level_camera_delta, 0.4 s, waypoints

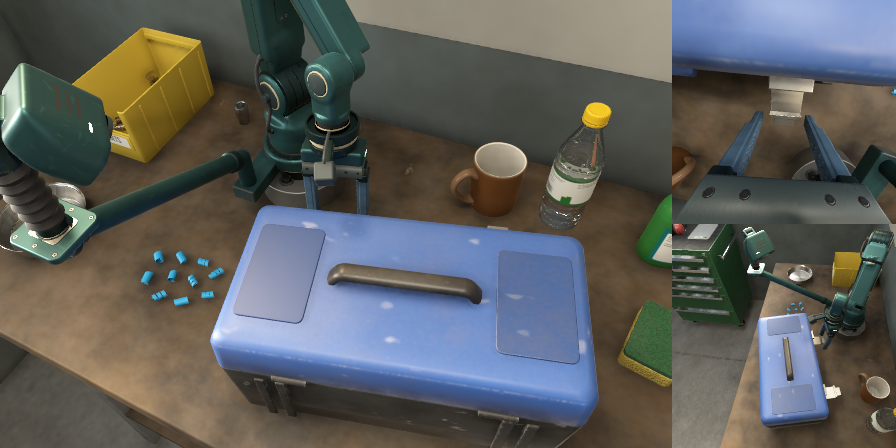R -42 606 502, -2 99 -12, -98 0 20, 58. Camera 687, -6 77 63, 100 8 0

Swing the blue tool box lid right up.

R499478495493500501499
